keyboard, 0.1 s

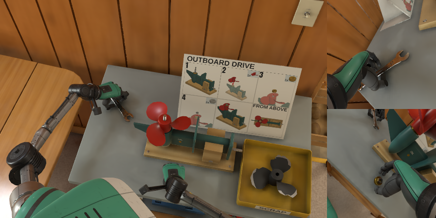R 12 1397 533, 0 100 -1, -6 1 100, 44, tips 15 17 124, 24 76 125, 7 76 125, -10 40 66, -22 39 60. L -196 1415 882, 13 99 7, -85 14 -50, 15, tips 18 -26 106, 17 -68 108, 7 -43 74, -10 -40 66, -22 -39 60. Base. Camera 1417, 0 86 52, 100 1 0

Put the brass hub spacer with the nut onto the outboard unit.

R> f1
